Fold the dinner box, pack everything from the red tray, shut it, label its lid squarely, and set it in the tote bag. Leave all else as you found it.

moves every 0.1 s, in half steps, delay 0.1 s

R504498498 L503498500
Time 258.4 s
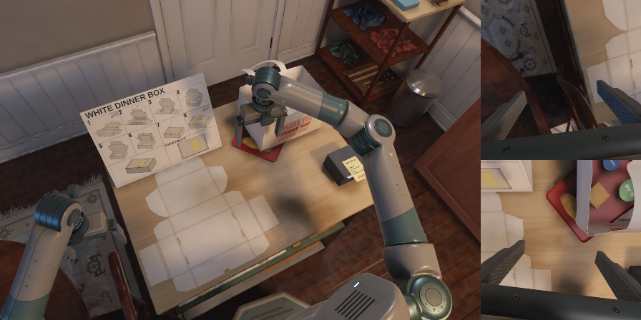C559 R523737412500600500595500531128e600693387 L407740319500600500595500531128e392709244

R503496500 L503496500
R503490500e496494499 L503490500e499494504
R501480498e496484499 L504480498e499484504
R502470497e496474499 L504468498e500472503
R502462497e496464499 L502460497e499464504
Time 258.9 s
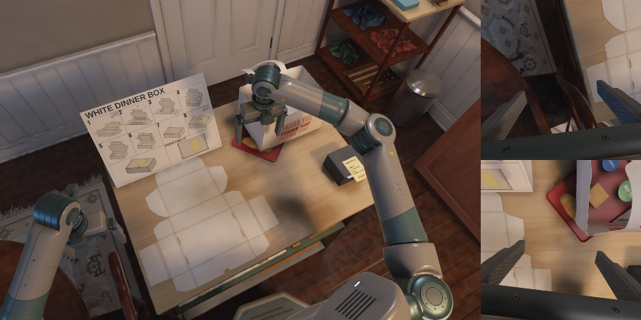C559 R522734412500600500595500531128e600691387 L408738319500600500595500531128e392707244

R504452498e496456499 L501450498e501456506
R503442500e494448498 L501442498e500450507
R503438500e493448500 L503440500e500452510
R502440497e493448500 L504440498e500450507
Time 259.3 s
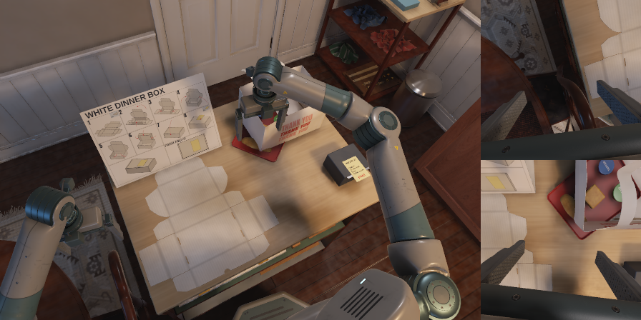C559 R523724412500600500595500531128e600682387 L407728319500600500595500531128e392699244

R502442497e496446499 L504440498e500448507
R504446498e496446499 L502444497e499446504
R504446498e496448499 L501444498e501450506
R503448500e494452501 L503448500e499450504
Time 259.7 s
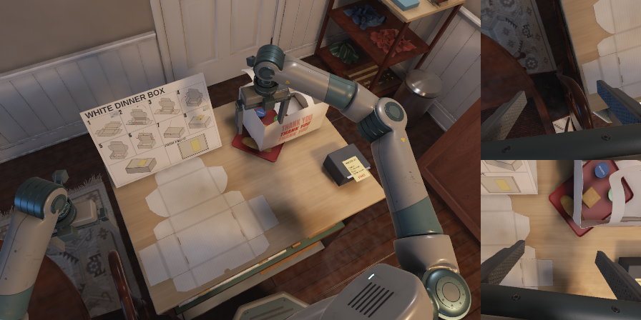C559 R523716412500600500595500531128e600673387 L407720319500600500595500531128e392690244

R501442498e493448500 L503444500e501448506
R501442498e494446501 L504442498e499444504
R504440498e496444499 L504438498e499444504
R504444498e496446499 L504442498e499446504
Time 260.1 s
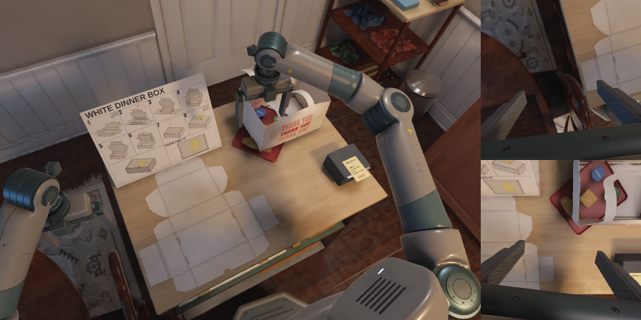C559 R522705412500600500595500531128e600664387 L407709319500600500595500531128e392680245

R504446498e496450499 L504446498e499448504
R504448498e494450501 L503448500e499450504
R502446497e494448501 L501444498e499448504
R502442497e496446499 L501442498e499446504
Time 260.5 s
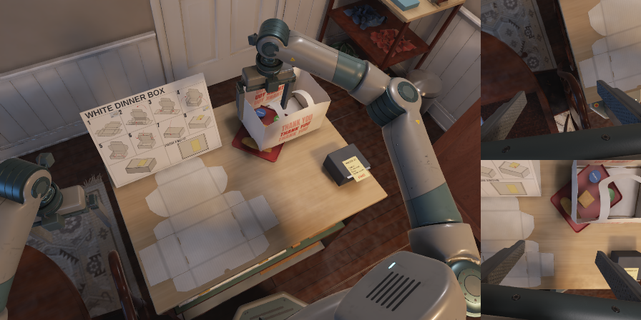C559 R523697412500600500595500531128e600655387 L407701319500600500595500531128e392671244

R504440498e493446500 L502440497e498444506
R504442498e496448499 L504442498e499446504
R503444500e493446500 L504442498e501446506
R503446500e494446501 L504444498e501446506
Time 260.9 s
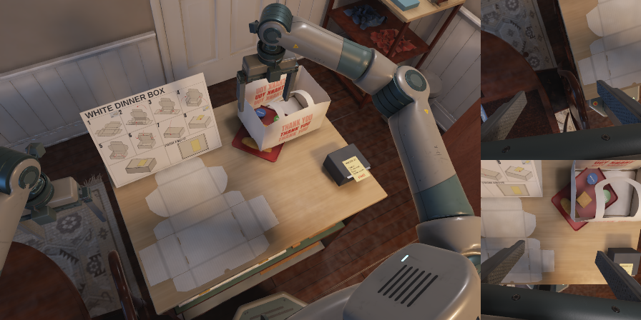C559 R523688412500600500595500531128e600645387 L407692319500600500595500531128e392662244

R503442500e494444498 L503440500e501444506
R502448497e496452499 L503448500e501452506
R504446498e496450499 L504446498e501450506
R502446497e494450501 L504446498e501450506
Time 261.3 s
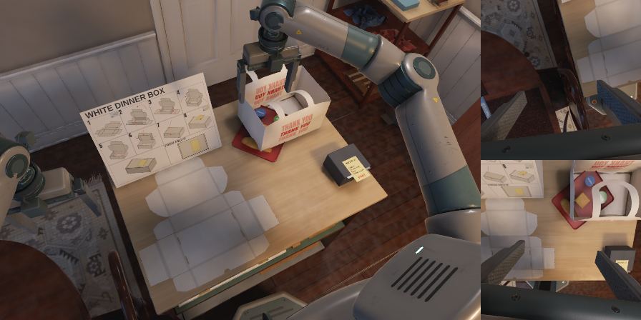C559 R522678412500600500595500531128e600636387 L407682319500600500595500531128e392653244

R504440498e496444499 L504440498e501444506
R504440498e493444500 L504440498e501444506
R504442498e496444499 L504440498e501444506
R504444498e494446501 L504442498e499446504
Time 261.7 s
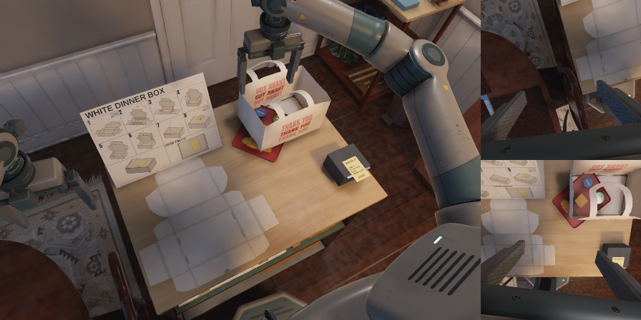C559 R522669412500600500595500531128e600627387 L407673319500600500595500531128e392643244

R504448498e494448501 L501446498e500446503
R502454497e494454501 L501454498e500448500
R502464497e494464501 L503464500e500458500
R504476498e492476501 L504474498e500474503
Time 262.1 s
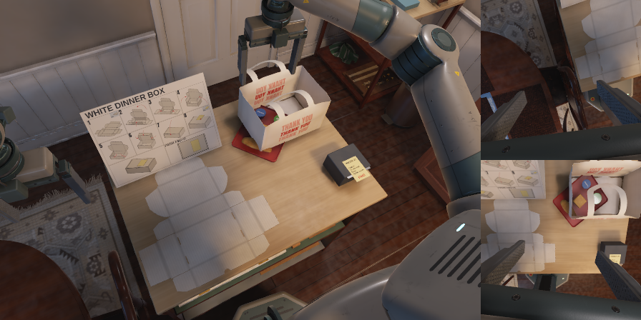C559 R522661412500600500595500531128e600618387 L407665319500600500595500531128e392634244

R504486498e496488499 L504484498
hold
hold
hold
